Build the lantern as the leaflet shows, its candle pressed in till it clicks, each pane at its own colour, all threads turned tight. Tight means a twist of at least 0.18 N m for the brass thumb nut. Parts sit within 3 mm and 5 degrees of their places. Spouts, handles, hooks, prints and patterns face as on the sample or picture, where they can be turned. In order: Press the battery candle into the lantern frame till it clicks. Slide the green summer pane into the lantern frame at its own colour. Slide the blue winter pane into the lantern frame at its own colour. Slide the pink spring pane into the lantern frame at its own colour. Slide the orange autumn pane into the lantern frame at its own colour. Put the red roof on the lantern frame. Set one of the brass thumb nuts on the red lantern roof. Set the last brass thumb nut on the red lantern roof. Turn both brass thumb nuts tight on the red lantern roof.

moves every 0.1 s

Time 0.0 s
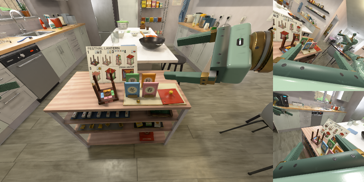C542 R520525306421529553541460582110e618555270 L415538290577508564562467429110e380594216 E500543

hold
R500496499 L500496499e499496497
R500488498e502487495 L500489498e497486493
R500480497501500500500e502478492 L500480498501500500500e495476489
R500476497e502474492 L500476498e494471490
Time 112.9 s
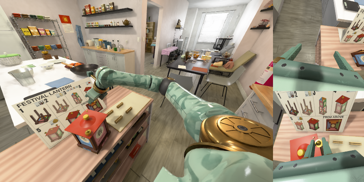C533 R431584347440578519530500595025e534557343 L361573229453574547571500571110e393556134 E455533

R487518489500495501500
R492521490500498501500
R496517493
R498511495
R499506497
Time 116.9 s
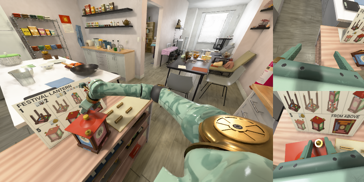C533 R420598344439578516525500597040e525565340 L361573229453574547571500571110e393556134 E455533

R500489500 L509501508500496497494
R500482500500501500500 L516503516499493495500
R501478500499503499500 L523504522499490493492
R501483500496507498500 L529504529499487492500
R500492501494512496500 L533504533498485491493
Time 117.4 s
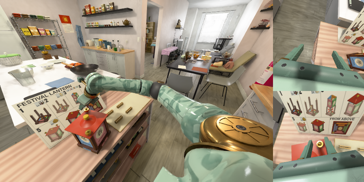C533 R420590344440579517528501596040e523560341 L369574236454579541561495579097e384563153 E455533

R500498501493514495500 L535504535498485491500
R501500500493515494500 L535504535498484491494
R502500500493516494500 L535504534498484490500
R501500500493516495500 L536504533499484490493
R501500500493516495500 L536505534499483489500
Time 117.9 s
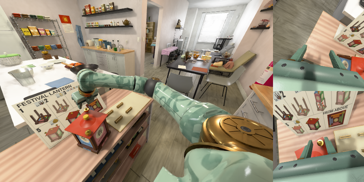C533 R420589345455587521556509582040e516555340 L389577256459588524532489594077e377553184 E455533

R501500500493516494500 L536505534499483489493
R501499500493515494500 L536504534499484490500e509484549
R501500499493515494500 L537505534499484490494
R501500499493516494500 L537505535500484489500
R501499499493516495500 L537504535500484489493
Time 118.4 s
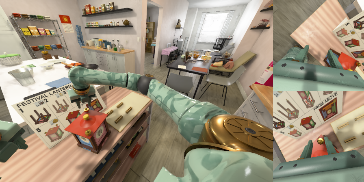C533 R420590345471594520578512561040e508550337 L408580275471595511500488599064e383543211 E455533

R502500499493516495500 L537504534500484490500e521496540
R502499499493515494500 L537504534499484490493e524499539
R501499499493515494500 L537505535499485489500
R500499499493516495500 L536505536500485489494
R501500498493516495500 L537505536500484489500
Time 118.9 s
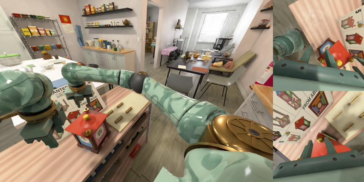C533 R421590344486598513594509534040e501546333 L427583294487599502469494595044e397540232 E455533

R501500498493515494500 L536505534500484490496
R501499498493515494500 L530509528500487492500
R500499498494514495500 L521513521501491494500
R500499498495512496500 L511515512501495496500e509518507
R500499498496510497500 L504515504501496498500
